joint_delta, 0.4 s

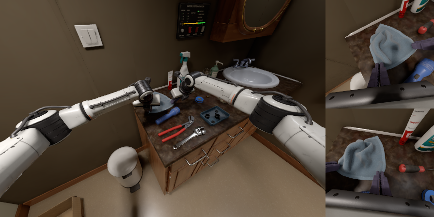R joints 81 13 -87 47 81 -54 6, 724 -68 849, 44 27 -86, 50 -87 -2, 4. L joints 72 18 -77 77 45 -78 63, 649 82 850, 51 2 -86, 7 -100 1, 5. Torso joints 327. Base. Head 0 42. Camera 154 0 1302, 74 0 -67, 0 -100 0

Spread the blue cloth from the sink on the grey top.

R519504533492524482462499 L521518525525514483492502 B500500500
